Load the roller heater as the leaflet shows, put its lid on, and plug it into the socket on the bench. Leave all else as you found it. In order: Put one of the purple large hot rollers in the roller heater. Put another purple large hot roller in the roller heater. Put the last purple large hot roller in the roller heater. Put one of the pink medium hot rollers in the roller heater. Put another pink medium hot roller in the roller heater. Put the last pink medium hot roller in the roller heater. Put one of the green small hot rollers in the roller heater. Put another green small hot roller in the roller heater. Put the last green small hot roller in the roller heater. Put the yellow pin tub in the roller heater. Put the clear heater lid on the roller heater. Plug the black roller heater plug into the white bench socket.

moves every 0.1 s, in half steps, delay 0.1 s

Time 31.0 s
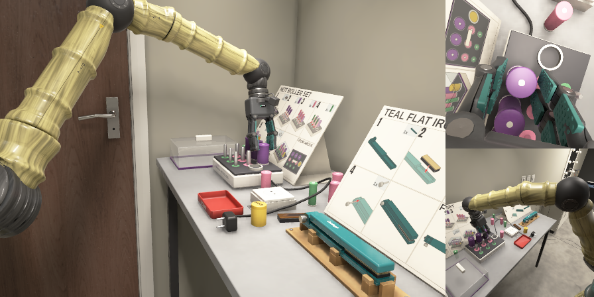C513 R529569556509595471405500470045e427473513

R499460498
R497432493
R498418479504504500503
R498454449512512504500
R499508418519518505500e505458433
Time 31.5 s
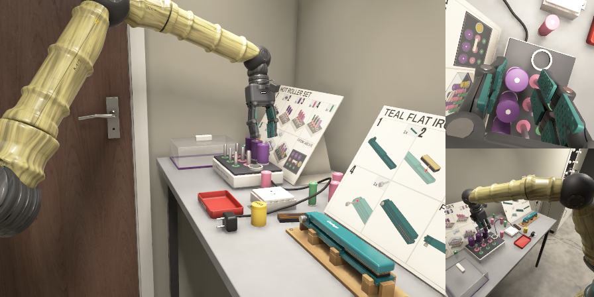C513 R529559555509595471405500470045e425469509

R500544407524520505500e509460429
R497556410524520505503e516464428
R497556415523520503500
R497552421520518502500
R499538440515512500500
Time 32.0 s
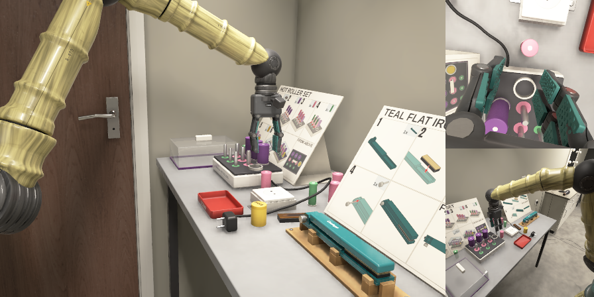C513 R529566531501600491401500488051e428459490

R497522462509508501500
R499508481
R500502494500502500500
hold
hold
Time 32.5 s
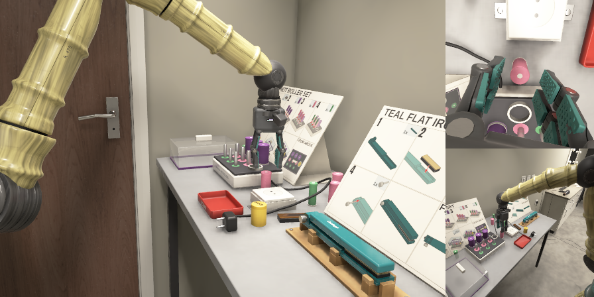C513 R529572521500600499400500496051e432456481

hold
hold
R499508503
R497518503
R499530503
R498534501
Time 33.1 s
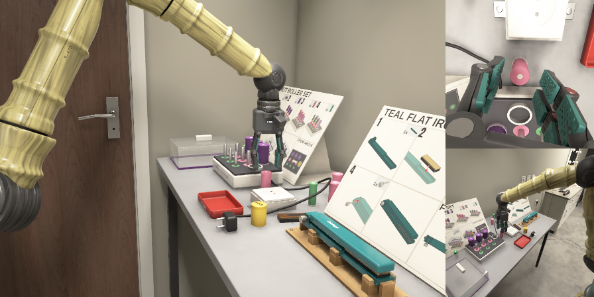C513 R528574522500600499400500496051e432456482

R497530499e508508510
R497522499e506506508
R500512500e504504505
hold
hold
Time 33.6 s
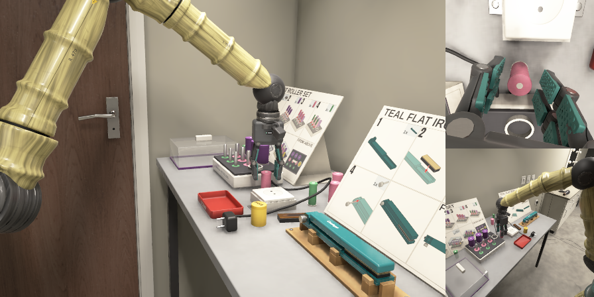C513 R528581522500600499400500496051e435458484

R498498501500498500460
R498498501500498500460
R498498501500500500460
R498498501500500500465
hold
